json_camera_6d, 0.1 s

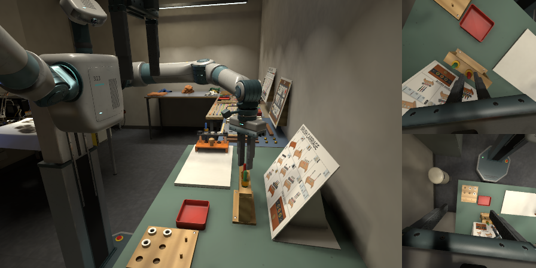R -131 -139 503, 2 95 30, 20 -30 93, 128. L 158 108 800, 2 95 30, -58 -23 78, 29. Base. Camera 528, -3 -95 -30
{"right": {"position": [-0.131, -0.139, 0.503], "rotation": [-0.979, -0.041, 0.201, 0.204, -0.302, 0.931], "gripper": 0.128}, "left": {"position": [0.158, 0.108, 0.800], "rotation": [-0.816, 0.191, -0.546, -0.578, -0.234, 0.782], "gripper": 0.029}, "base": [0.000, 0.000, 0.000]}

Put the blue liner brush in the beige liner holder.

{"right": {"position": [-0.131, -0.139, 0.503], "rotation": [-0.979, -0.040, 0.201, 0.204, -0.302, 0.931], "gripper": 0.128}, "left": {"position": [0.152, 0.072, 0.811], "rotation": [-0.816, 0.191, -0.545, -0.577, -0.234, 0.782], "gripper": 0.029}, "base": [0.000, 0.000, 0.000]}
